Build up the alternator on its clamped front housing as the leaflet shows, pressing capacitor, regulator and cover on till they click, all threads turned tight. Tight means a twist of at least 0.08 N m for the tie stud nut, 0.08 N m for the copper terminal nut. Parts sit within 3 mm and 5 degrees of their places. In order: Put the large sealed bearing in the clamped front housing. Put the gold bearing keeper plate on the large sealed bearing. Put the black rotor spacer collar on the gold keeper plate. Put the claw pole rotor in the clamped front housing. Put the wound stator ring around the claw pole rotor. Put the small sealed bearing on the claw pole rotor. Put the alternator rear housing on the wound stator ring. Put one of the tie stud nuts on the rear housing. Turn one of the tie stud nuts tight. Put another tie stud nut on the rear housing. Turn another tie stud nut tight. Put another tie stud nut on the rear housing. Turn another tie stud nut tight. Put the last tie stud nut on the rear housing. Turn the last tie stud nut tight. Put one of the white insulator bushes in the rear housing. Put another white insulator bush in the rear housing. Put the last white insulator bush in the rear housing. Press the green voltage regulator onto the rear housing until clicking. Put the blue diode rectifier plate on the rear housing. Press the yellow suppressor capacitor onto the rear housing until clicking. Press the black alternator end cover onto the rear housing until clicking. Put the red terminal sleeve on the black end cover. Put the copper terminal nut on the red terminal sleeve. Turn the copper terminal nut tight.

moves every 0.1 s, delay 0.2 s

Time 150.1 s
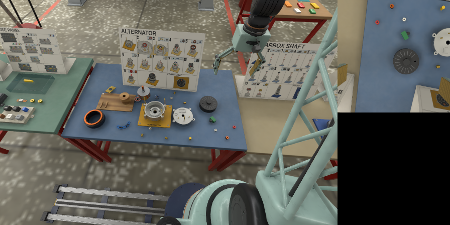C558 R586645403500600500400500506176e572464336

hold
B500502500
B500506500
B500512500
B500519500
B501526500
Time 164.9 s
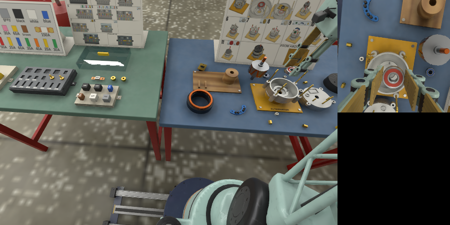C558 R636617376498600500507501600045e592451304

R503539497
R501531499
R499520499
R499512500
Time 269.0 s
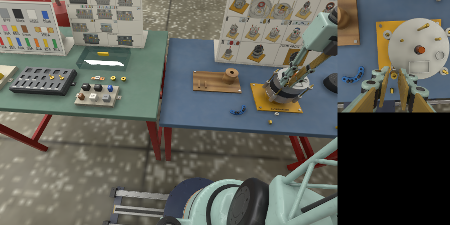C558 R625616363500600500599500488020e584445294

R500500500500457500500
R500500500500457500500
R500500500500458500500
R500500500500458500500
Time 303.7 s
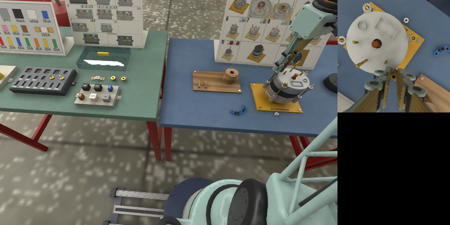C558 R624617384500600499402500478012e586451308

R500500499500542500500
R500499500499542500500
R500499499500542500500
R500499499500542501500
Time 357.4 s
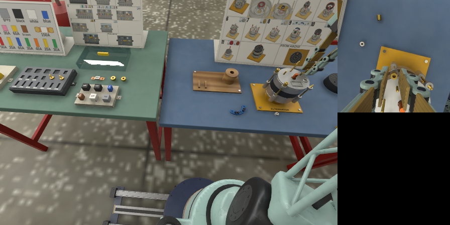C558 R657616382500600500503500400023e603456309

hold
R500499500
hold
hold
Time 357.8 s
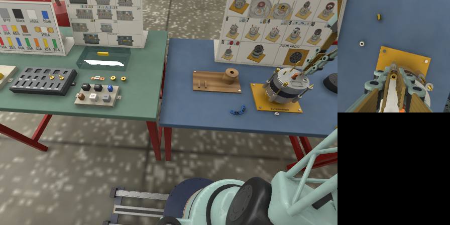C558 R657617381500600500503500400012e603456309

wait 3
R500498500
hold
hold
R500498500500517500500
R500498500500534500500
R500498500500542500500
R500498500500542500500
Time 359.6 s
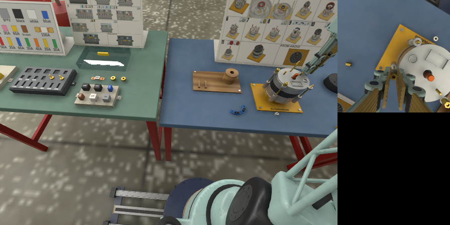C558 R657617381500600500401500486012e603456309

R500498501500542500500
R500498500500542500500
R500498500500541500500
R500498500500541500500
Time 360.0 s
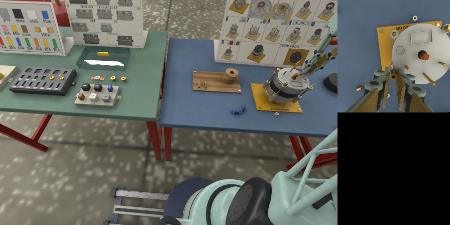C558 R657617381500600500411500546012e603456309

R500498500500541500500
R500498500500542500500
R500498500500542500500
R500498500500541500500
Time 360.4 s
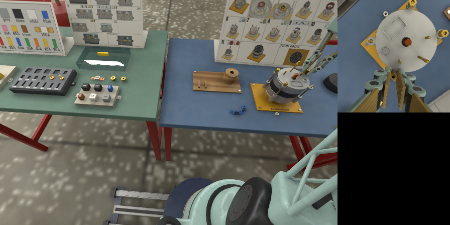C558 R657617381500600500453500588012e603456309

R500498500500541500500
R500498500500542500500
R500498500500542500500
R500498500500541500500
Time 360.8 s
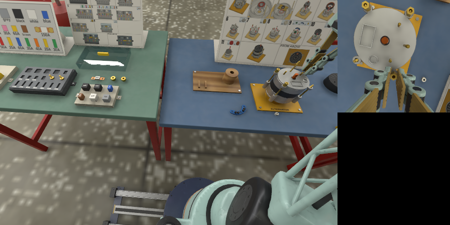C558 R657617381500600500512500599012e603456309

R500498500500541500500
R500498500500542500500
R500498500500542500500
R500498500500541500500
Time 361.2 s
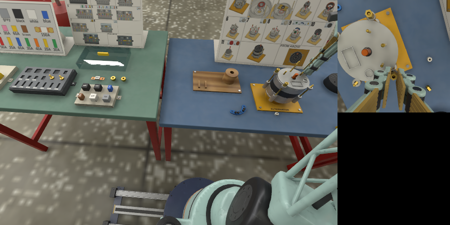C558 R657617381500600500567500574012e603456309

R500498500500541500500
R500498500500541500500
R500497500500541500500
R500497500500542500500
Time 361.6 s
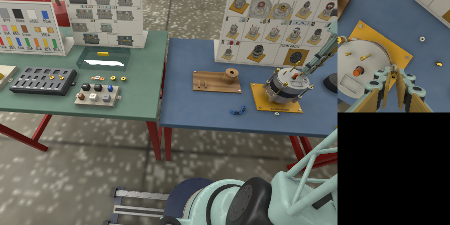C558 R657617382500600500597500523012e603456309

R500497500500542500500
R500497500500536500510
R500497500500521500508
hold
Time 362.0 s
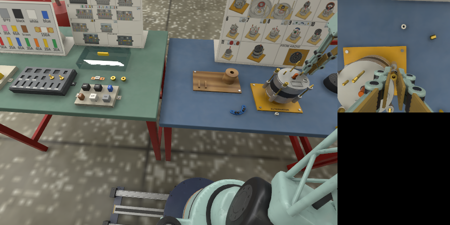C558 R657617381500600500594500465012e603456309

hold
R500501500500494500500
R500502500500479500500
R500501500500465500500
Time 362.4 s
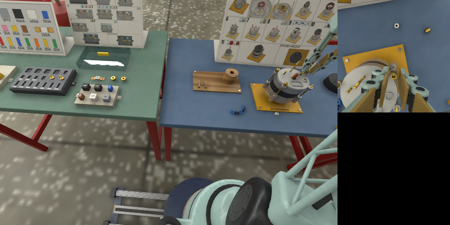C558 R657616382500600500592500462020e603456309

R500500500500458500500
R500500500500457500500
R500500499500458500500
R500500499500458500500
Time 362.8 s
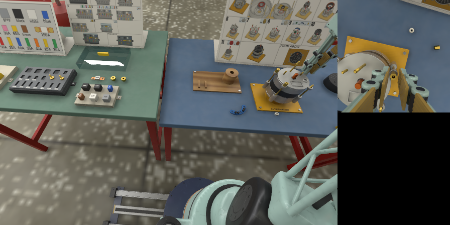C558 R657616382500600500599500517020e603456309

R500500500500458500500
R500500501500458500500
R500500500500458500500
R500500500500458500500
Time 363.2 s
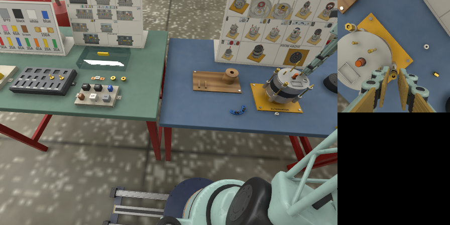C558 R657616382500600500571500571020e603456309

R500500500500458500500
R500500500500458500500
R500500500500458500500
R500500500500458500500
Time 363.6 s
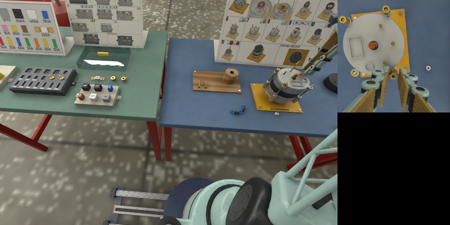C558 R657616382500600500516500599020e603456309

R500500500500458500500
R500500500500458500500
R500500500500458500500
R500500500500458500500
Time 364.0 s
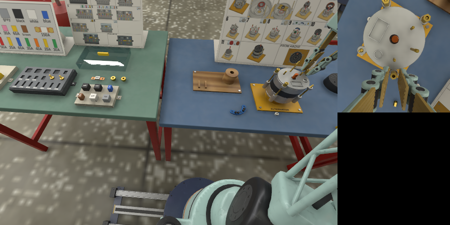C558 R657616382500600500456500590020e603456309

R500500500500458500500
R500499500500458500500
R500500500500458500500
R500500500500458500500
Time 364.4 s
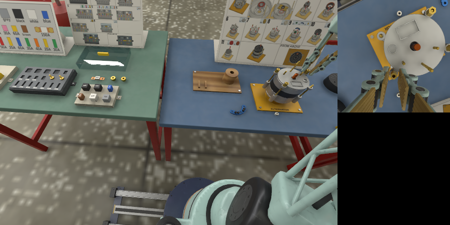C558 R657616382500600500409500540020e603456309

R500500500500458500500
R500500500500458500500
R500500500500458500500
R500500500500458500500
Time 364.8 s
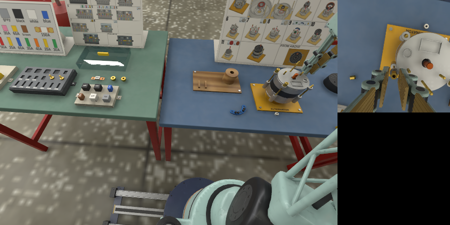C558 R657616382500600500401500487020e603456309

R500500500500458500500
R500500500500458500500
R500500500500458500500
R500500500500458500500
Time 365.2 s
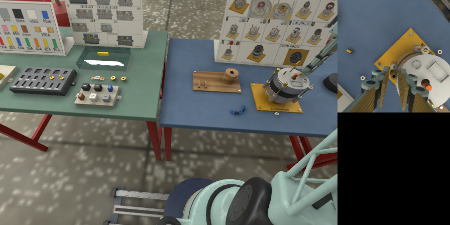C558 R657616382500600500426500432020e603456309

R500500500501458500500
R500500500500458500500
R500500499500458500500
R500500500500466500500
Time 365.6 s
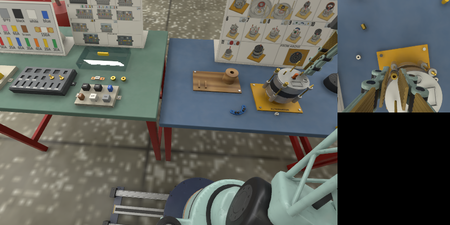C558 R657616382500600500479500402020e603456309

R500500500500482500500
hold
hold
R500500500500500500488
